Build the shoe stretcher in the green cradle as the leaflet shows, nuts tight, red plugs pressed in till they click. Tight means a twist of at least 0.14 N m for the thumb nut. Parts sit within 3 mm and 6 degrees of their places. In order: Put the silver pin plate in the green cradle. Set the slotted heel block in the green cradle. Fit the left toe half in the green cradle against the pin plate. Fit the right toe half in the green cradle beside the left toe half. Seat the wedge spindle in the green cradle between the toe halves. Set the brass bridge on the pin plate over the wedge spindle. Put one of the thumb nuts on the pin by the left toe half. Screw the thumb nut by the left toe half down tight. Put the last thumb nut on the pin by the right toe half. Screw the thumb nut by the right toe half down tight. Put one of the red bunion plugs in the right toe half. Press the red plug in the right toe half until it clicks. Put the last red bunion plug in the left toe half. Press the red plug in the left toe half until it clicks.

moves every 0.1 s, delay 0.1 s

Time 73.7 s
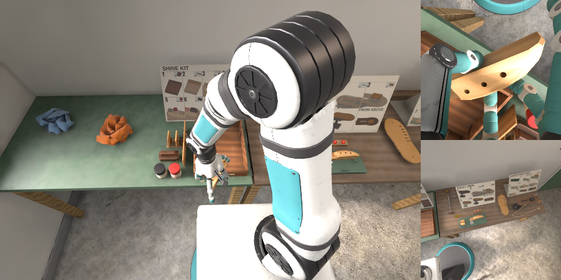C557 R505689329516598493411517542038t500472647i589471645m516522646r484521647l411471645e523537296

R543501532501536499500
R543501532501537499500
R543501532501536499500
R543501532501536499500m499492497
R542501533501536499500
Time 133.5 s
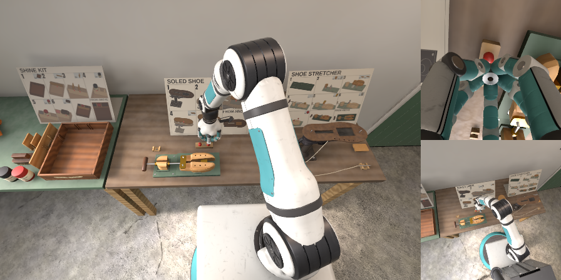C558 R498709386500600500437500423014t500485646i514495646m508512646r491512646l486495647e520563330

hold
R499499499500500499500
hold
hold
hold
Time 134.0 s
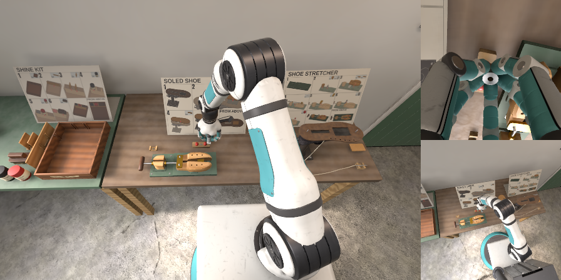C558 R499709386501600500437500423014t500485646i514495646m508512646r491512646l486495647e521563330

R493496494500497500500
R483493488500492500500
R474490483501482500500
R470489480501472500500i488504494m494490495r507492495l515503492
R468489478500466500500
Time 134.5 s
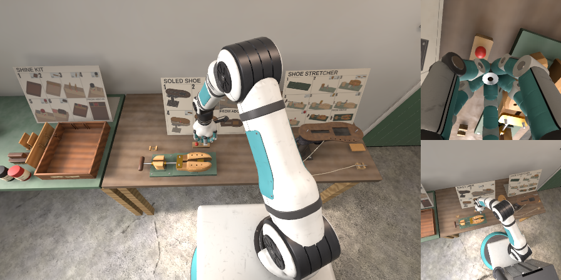C558 R492707381501600500448501415014t500485646i514495646m508512646r491512646l486495647e517561326

R468489479500465501500
R468491479500465501500
R468493478500466501500m493490493r507492494
R469496479500468501500
R472500482500472501500
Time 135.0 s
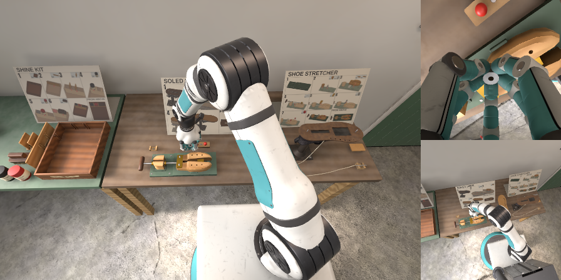C558 R474702370500600501509501400014t500485646i514495647m509512647r492512646l486495647e509558319

R479506486500480500500
R486510490500489500500
R493512494500495501500
R499511498
R501505499
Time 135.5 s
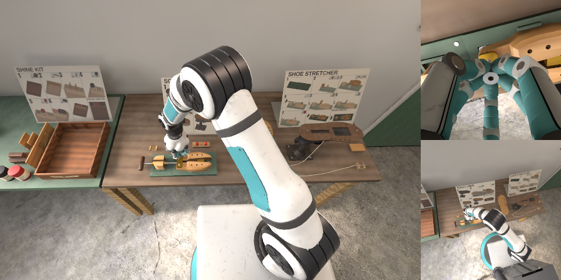C558 R464706364500600501540501409014t500485646i514495647m509512647r492512646l486495647e503561317

R501501499
Ri487505493r506492495
hold
hold
R501499499500500499500
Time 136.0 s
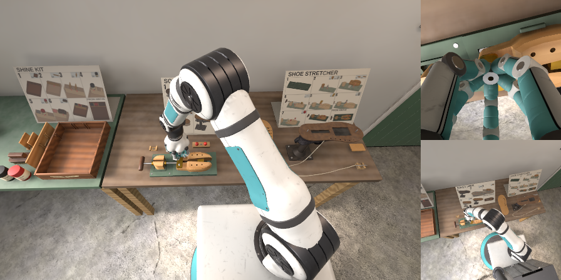C558 R464708364499600501540501408014t500485646i514495647m509512647r492512646l486495647e502562318

R500500498
R499500498501500499500
R500500498
R500501498
R501503499
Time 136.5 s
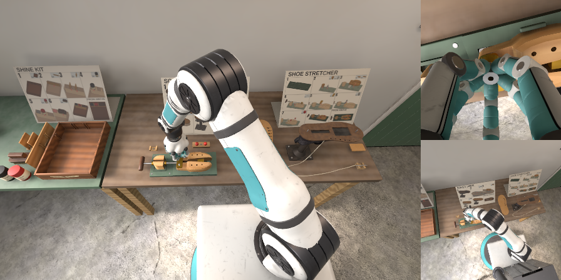C558 R464708363501600502540501409014t500485646i514495647m509512647r492512646l486495647e501562317

R501504499
R501503499
R501503499i487506492m492491493r506491494
R501503499
hold
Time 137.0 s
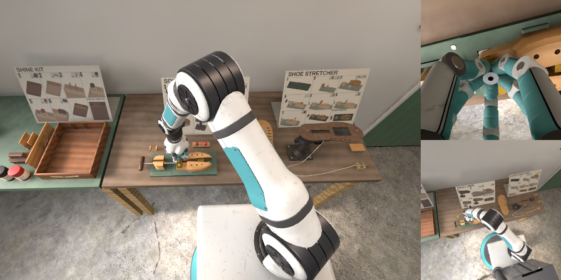C558 R464711363501600502540501409014t500485646i514495647m508512647r491512646l486495647e500563318

R501500499
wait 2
R500500500499513500500
R500500500498528501500m494490494r506492495
R500500500499541501500
R500500499500550500500
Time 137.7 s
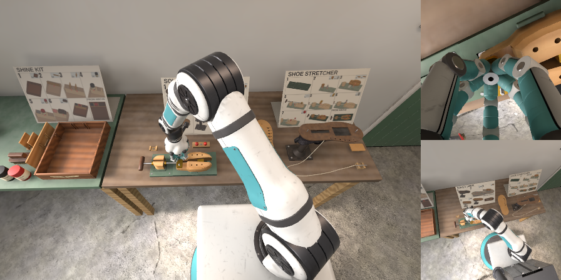C558 R463711363500600500515500401014t500485646i514496647m509512647r491512646l486496647e500564319

R500500499500554500500
R500500499500554500500
R500500499500554500500
R500500499500554500500
R500500499501554500500
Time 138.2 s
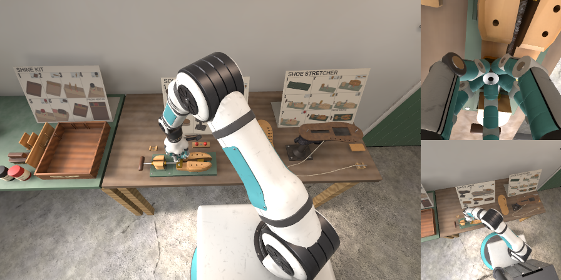C558 R463711363500600500426500433014t500485646i514496647m509512647r492512646l486496647e500564319

R500500499501554500500
R500500499500554500500
R501500499500554501500
R501500499500554501500
R500500499500555500500
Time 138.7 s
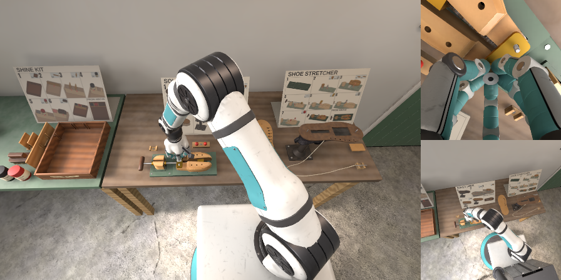C558 R463711363500600500403500525014t500485646i514495647m509512647r492512646l486496647e500564319

R500500499500555500500
R500500499500554500500
R501500499500554500500
R500500499500554500500
R500500499500554501500
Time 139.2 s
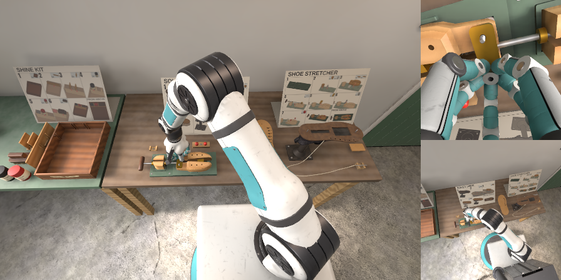C558 R463711364501600500469500595014t500485646i514496647m509512647r491512646l486496647e500564319

R500500499500554501500
R501500499500554500500
R500500499500554500500
R500500499500554500500
R500500499500554500500
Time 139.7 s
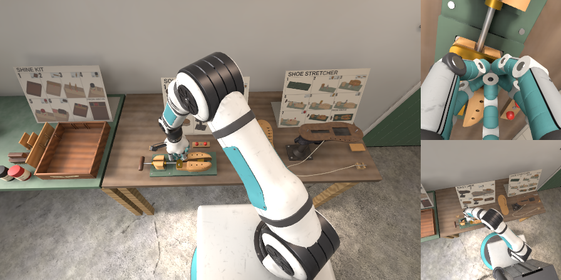C558 R463711364500600500554500584014t500485646i514496647m509512647r491512646l486496647e500565319

R500500499501555500500i487505492m492491494r507491494
R500500499501555500500
R500500499500554500500
R500500499500554501500
R500500499500549500500
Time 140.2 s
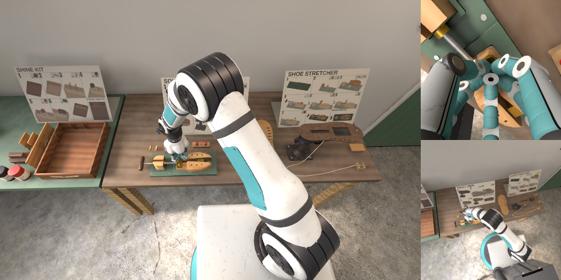C558 R463711364500600500600500490014t500485646i514496647m508513647r491512646l486496647e500565319

R500500499500540500500
R500500499501526500500
R501500499501512500500
hold
hold
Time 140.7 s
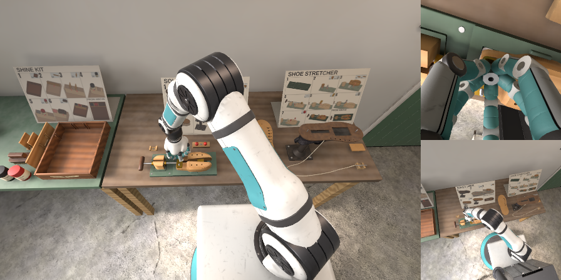C558 R463711364500600500582500443014t500485646i514496647m508513647r492512646l486496647e500564319

R501499499
hold
Rm493489493
hold
R501499499
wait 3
R500499499500499500500t500506497i489504493m494491494r506492494l513502492
R500500499500496500500t500503499i495502498m497496498r503496498l506501497
R500500499500486501500t500499500i499500500m499500500r500500501l499500500
R500500499500474501500i500499500m500501500r500501500
R501500499500461500500i500499499r500501499l499500500
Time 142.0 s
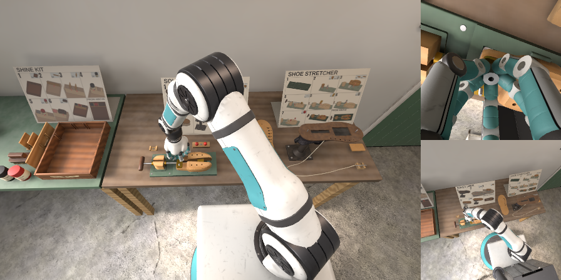C558 R463711363500600500587500451015t500484646i515496647m509513647r491513647l486495647e500564319

R501500499500452500500t500499500i501499499m501500499r500501499l499500500
R501500499500447500500t500498500i501499500m502501500r499502500l498500500
R501499500500446500500t500497500i502499500m503502500r498503500l497499500
R501498500500446500500m502502500r499502500
R501499499500446500500t500499500i503499500r499502500l497499500
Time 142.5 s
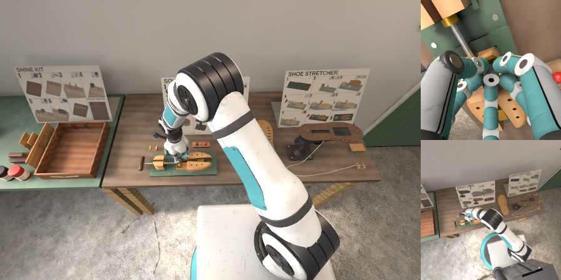C558 R463712363500600500594500535020t500482646i517495647m511515647r490515647l483495647e500565319

R501499499500446500500r499501500
R501499499500446500500i501499500
R501499499500447500500t500499501
R501499499500447500500
R500499499500446500500
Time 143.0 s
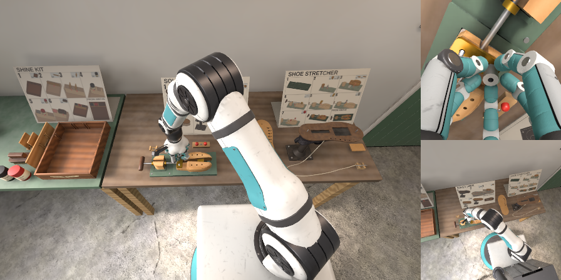C558 R463712363500600500522500598024t500481646i519494647m512516647r488517647l480494647e500565319

R501499499499446500500
R501499499499446500500
R501499500500446500500
R500498500500446501500
R501498499500446500500
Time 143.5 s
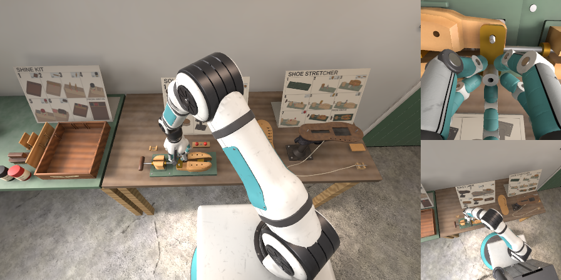C558 R463712363500600500429500571025t500480647i519494647m512516647r488517647l480494647e500565319

R501499499500447500500
R501499499500447500500
R501499499500446500500
R501499499500446500500
R501499499500446501500
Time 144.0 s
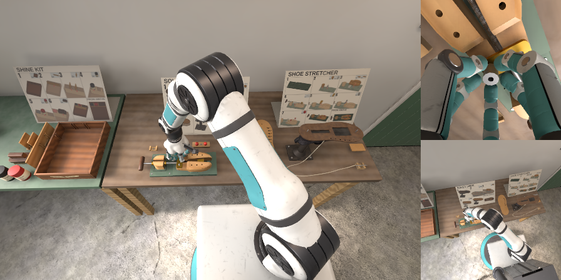C558 R463712363500600500402500479025t500480647i519494647m512516647r488517647l480494647e500565319

R501499499500446501500
R501499499501446500500
R501499499501446500500
R500499499500446500500
R501499499500447500500t500501500i499501500m499499500l501500500
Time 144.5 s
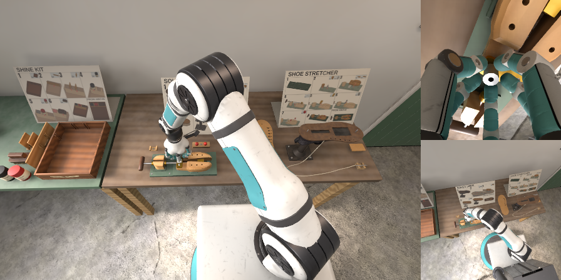C558 R463712363500600500465500406025t500480647i519494647m512516647r488517647l480494647e500564319

R501499499500452500500t500505500i496502500m497496500r502497500l505501500
R501498499500460500500t500506500i494502500m497495500r503496500l506502500
R501499499500475500500t500506499m497495499r503496500l506502499
Rm496494499r503496499l506502499
R501499499500507500500t500501499i499500499m499499499r503496500l502501499
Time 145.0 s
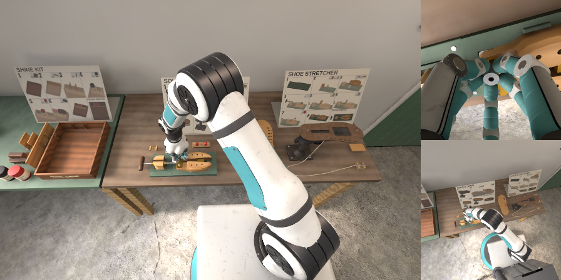C558 R463712363500600500541500409017t500484647i516495648m509513648r490514647l485495647e500565319

R501499499500521500500t500503499i495501498m498496498r501498499l504501498
R501499500500534500500t500507497i490503495m495493495r504494496l508503495
R501499500500546500500t500510495i486505493m492490493r506491493l512503493
R501499499500552500500t500510494i485505492m491488492r507489493l514504492
R500499499501552500500i486505492r506489493
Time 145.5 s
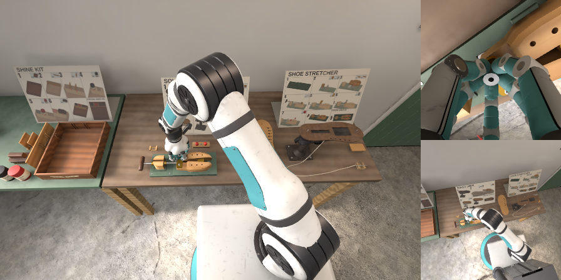C558 R463712363500600500496500400014t500485647i515495647m509512647r492513647l486496647e500565319

R500499499501552500500t500509495
R500499499500552500500l513503493
R501499499500552501500
R501499499500552500500
R501499499500552500500
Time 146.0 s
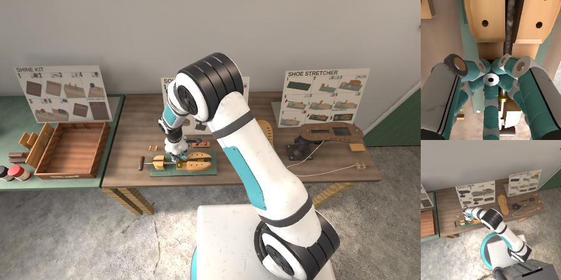C558 R463712363500600500415500447013t500485647i514496647m508512647r492512646l486495647e500565319

R501499499500551500500
R501499499500551500500
R501499499500552500500
R501499499500553500500
R501499499500554500500
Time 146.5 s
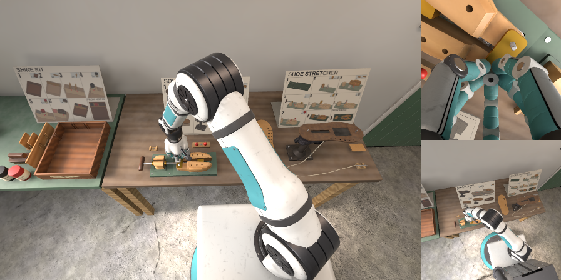C558 R463712363500600500408500538013t500485647i514496647m508512647r492512646l486495647e500565319

R501499499500554500500
R500499499501554500500
R500499499501554500500
R501499499500554500500
R501499499500555501500
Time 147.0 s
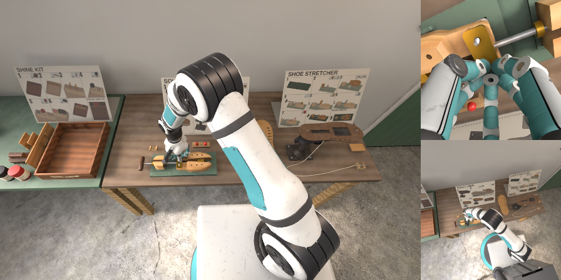C558 R463712363500600500483500598013t500485647i514496647m508512647r491512646l486495647e500565319

R501499499500555501500
R501499499500554500500
R501499499500554500500
R500499499500554500500
R501499499500554500500
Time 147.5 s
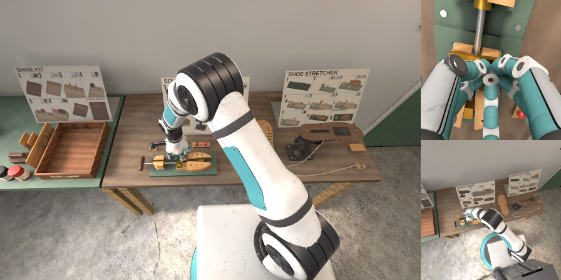C558 R463712363500600500574500567013t500485647i514496647m508512647r492512646l486495647e500565319

R501499499500554500500
R501499499500554500500r505489493l513505492
R500499499500554500500
R500499499500547500500
R501499499501538500500
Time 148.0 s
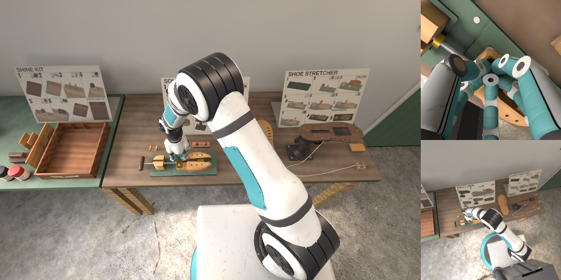C558 R463712363500600499596500474013t500485647i514496647m508512647r491512646l486495647e500565319

R501499499501523500500
R500499499500509500500
hold
hold
R501498499500498500500t500506498i492502496m495493496r503493497l508502496
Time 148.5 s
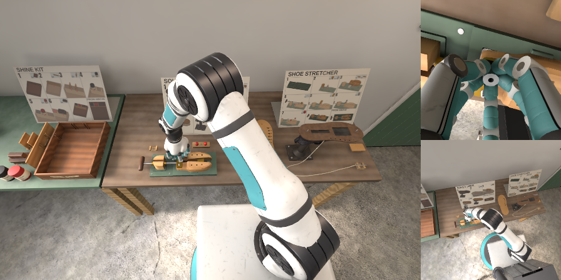C558 R463712363500600500580500440013t500485647i514496647m508512647r491512646l486495647e500565319

R501498499500495500500t500501499i499500499m499499499r501499499l501500499
R501499499500486500500t500499500i501500500m500501500r500501500l499500500
R501499499500474500500m501500500r500501500
R501499499500461500500t500499500m501500500r500501500l499500500
R501499499500452500500i501499500m501500500r499501500
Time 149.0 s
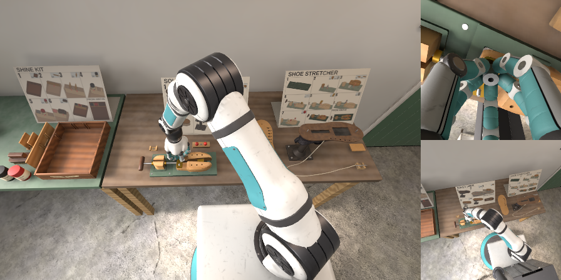C558 R463712363500600500591500459017t500484647i516496648m509514647r490513647l484494647e500565319

R501499499500447500500t500496499i504498499m503503499r497503499l496499499
R501499499500446501500
R501499500500446501500t500497500r499502500
R501499500500446500500
R501499499500446500500
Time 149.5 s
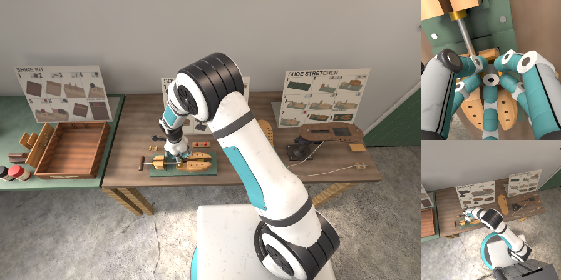C558 R463712363500600500586500550024t500480646i519494647m511516647r488516646l481494646e500565319

R500499499500446500500
R501498499500446500500i499500500
R501499499500446500500m500499500
R501499499500446500500
R501499499500446500500
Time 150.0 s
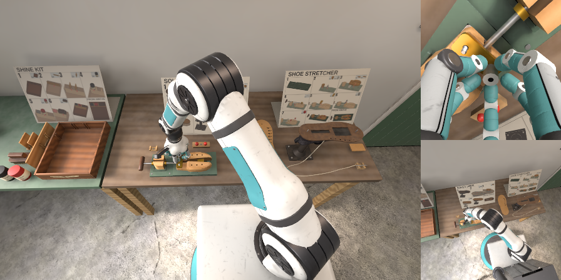C558 R463712363500600500504500600025t500479647i520494647m512517647r488516646l480494646e500565319

R501498499500446500500
R501499499500446500500
R501499499500446500500
R501499500500446500500
R501499500500447500500
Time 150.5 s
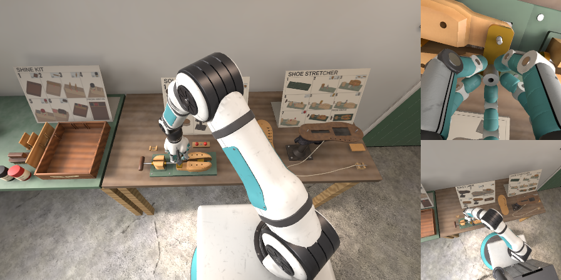C558 R463712363500600500418500557024t500479647i519494647m512516647r488516646l480494646e500565319

R501499499500448500500
R500499499500448500500
R500499499500448500500
R501499499500449500500
R501499499500449500500
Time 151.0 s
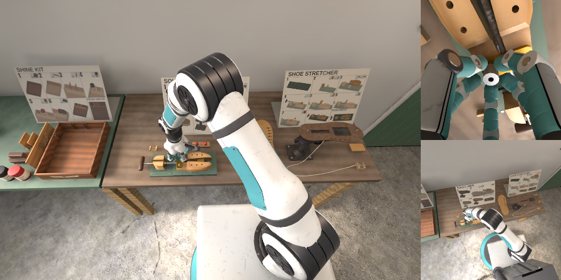C558 R463712363500600500407500464024t500479647i519494647m512516647r488516646l480494646e500565319

R501498499500448501500
R501499499500448501500
R501499499501448500500
R501499499501447500500
R501498499500449500500t500503499i498501500m499498500r501498500l501501500
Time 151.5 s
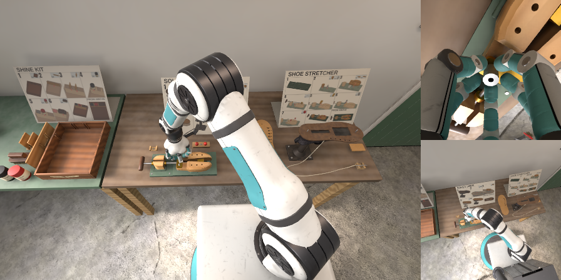C558 R463712363500600500476500403024t500479647i519494647m512516647r488516646l480494646e500565319

R501499499500456500500t500506499i495501500m497496500r502496500l504501500
R501499499500468500500t500506500
R501499499500485500500i495502500m497496500r503496500l504501500
R501499499500501500500t500499500i499500500m497496500r503496500l504501500
R501499499500516500500m500499499r500500499l504502500
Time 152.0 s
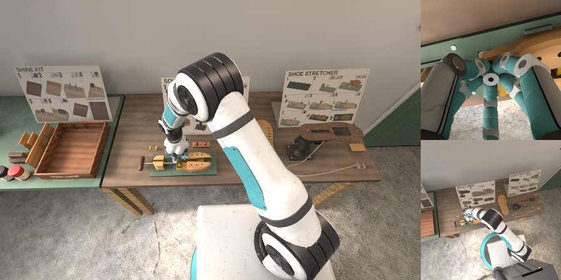C558 R463712363500600500542500409017t500484647i516495647m509513647r490513647l484495646e500565319

R501499499500528500500t500501499i498501499m499498499r501499499l501500500
R501500500500541500500t500507498i493503497m496495497r503495497l504501498
R501500500500550500500t500510496i488504494m492491494r507491495l509502494
R501499499500553500500t500510495i486505492m490488492r509488493l512503492
R500499499501552500500r509488492l512503493
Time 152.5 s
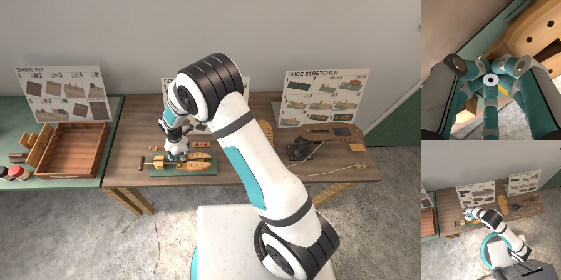C558 R463712363500600500485500401014t500485647i514495647m510512647r491512647l485496647e500565319

R500499499501552500500
R500499499500552500500i488505493m490490493r508489493
R501499500500552501500
R501499500500552500500
R501499499500552500500
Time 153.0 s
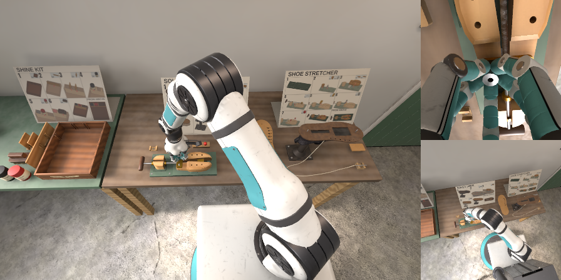C558 R463712363500600500410500457013t500485647i513495647m510511647r491512647l485496646e500565319

R501499499500551500500
R501499499500552500500
R501499499500553500500
R501499499500553500500
R501499499500554500500
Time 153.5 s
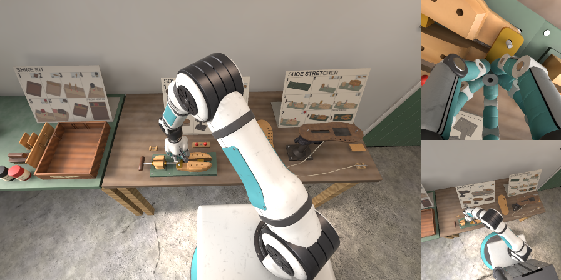C558 R463712363500600500413500550013t500485647i513495647m509511647r491512647l485496646e500565319

R501499499500554500500
R501499499500554500500m489491492r508489492l511502494
R501499499500554500500
R501499499500554500500
R501499499500554500500
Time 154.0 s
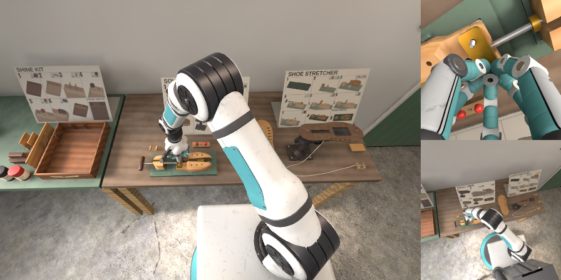C558 R463712363500600500495500600013t500485647i513495647m509511647r491512647l485496646e500565319

R501499499500554500500
R501499499500554500500
R501499499501554500500
R501499499501554500500
R500499498500555500500
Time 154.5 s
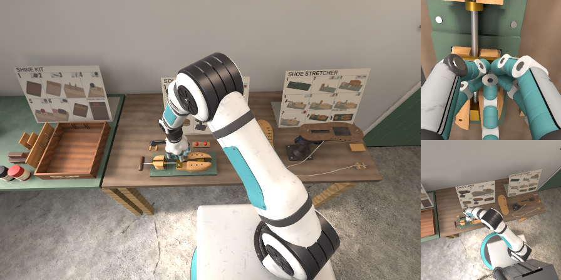C558 R463712363500600500581500558013t500485647i513495647m509511647r491512646l485496646e500565319

R500499499500555500500
R500499499500554500500t499509495i489504494r509489492
R501499499500550500500
R501499499500542500500
R501499499500529500500
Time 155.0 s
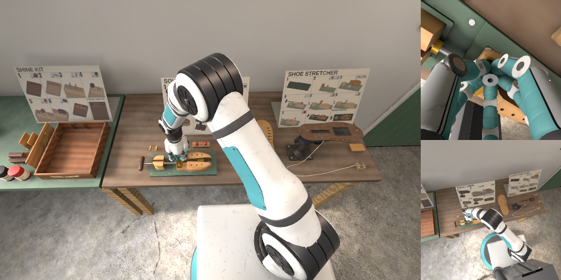C558 R463712363500600500596500472013t500485646i513495647m509511647r491512647l485496646e500565319

R501499499500514500500
hold
hold
R500499499501498501500t499508496i491503495m491492494r508491494l508502496
R500498499501495501500t500503499i497501499m497497498r503496498l503501499
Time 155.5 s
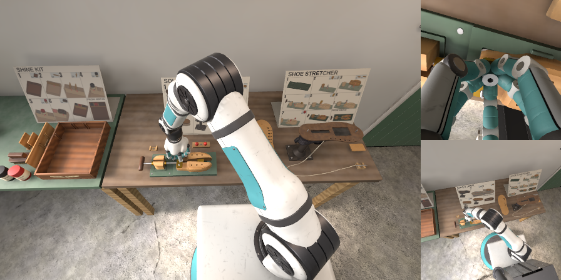C558 R463712363500600499580499441013t500485646i513495647m509511647r491512646l485496646e500565319

R501498499500486500500t500499500i501500500m501500500r500501500l499500500
R501499499500475500500
R501499499500461500500t500499499m500500499r500501499
R501499499500451500500i500499499m500501499l499500499
R501499499500447500500t500498500i502498500m501502500r499502500l497499500
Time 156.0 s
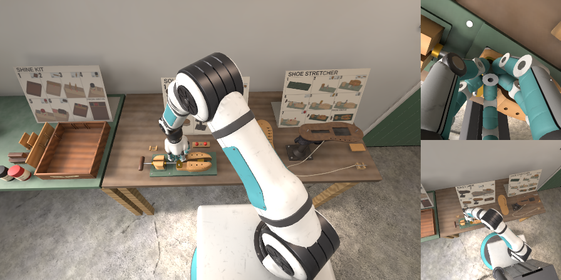C558 R463712363500600500597500474017t500483647i515495647m510513647r489513647l484496646e500565319

R501499499500446500500t500497500i503498500m503503500r498503500l496499500
R501499499500446500500t500497500i503499500l497499500
R501499499500446500500i503499500m502502500l499500500
R501499500500446500500i502500500l501500500
R501499500500446500500i501500500m500501500l501499500
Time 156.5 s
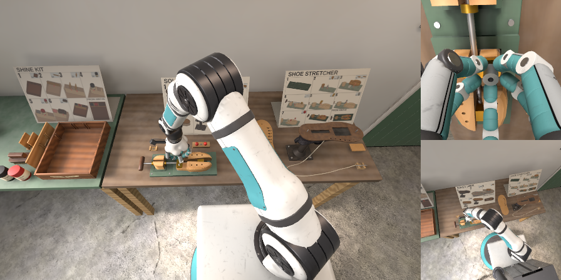C558 R463712363500600500574500567024t500480646i518494647m512516647r488516646l480495646e500565319

R501499499500446500500
R501499499500446500500
R500498499500446500500
R501498499500446500500
R501499499500446500500
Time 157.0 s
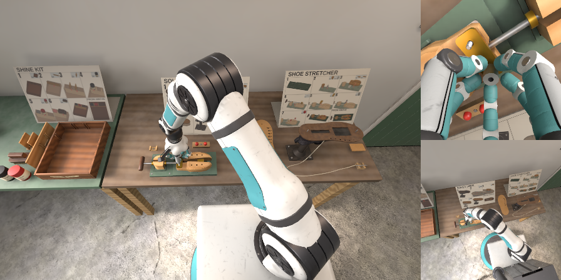C558 R463712363500600500484500599025t500480646i519494647m512516647r488516646l481494646e500565319

R501499499500446500500
R501499499500446500500
R501499499500446500500
R501499500500446500500
R501499500500446500500
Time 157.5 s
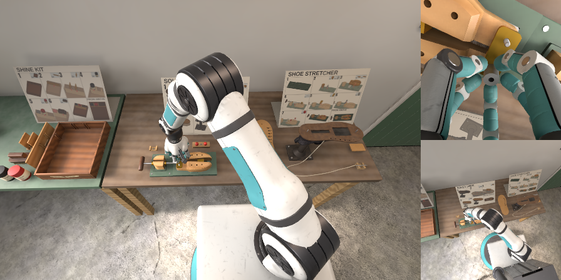C558 R463712363500600500408500539025t500480646i519494647m512516647r488516646l481494646e500565319

R501499499500446500500
R501499499500446500500
R500499499500446500500
R500499499500446500500
R501499499500446500500
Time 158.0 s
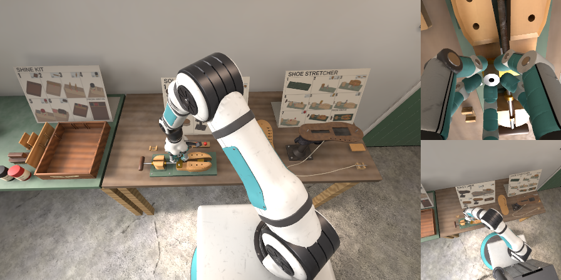C558 R463712363500600500418500443025t500480646i519494647m512516647r488516646l481494646e500565319

R501499499500446500500
R501499499500446500500
R501498499500446501500i499500500m499499500l499500500
R501498499500451501500t500503500i496502499m497496499r503497500l503501500
R501499500501460500500t500505500i495502499l504501500
